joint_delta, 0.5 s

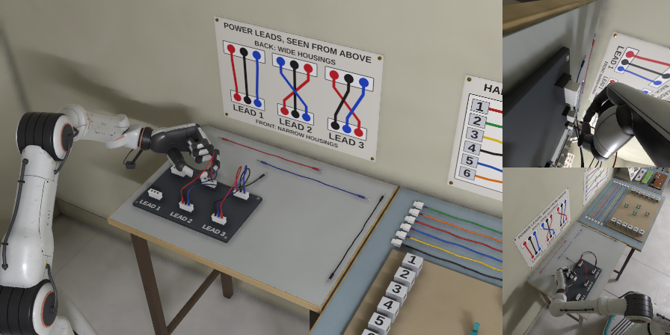R joints -42 43 87 -107 92 24, 670 193 849, 11 -93 -35, 99 11 0, 0, tips 25 56 155, 27 76 156, 9 64 89, -15 61 79, -31 60 72. Torso joints 380. Base. Camera -66 -1007 2030, 45 62 -64, 78 -62 -6

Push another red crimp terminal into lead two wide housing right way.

R500502500500499502500t501504498i501494497m500500500r500500499l501500500 B500500500
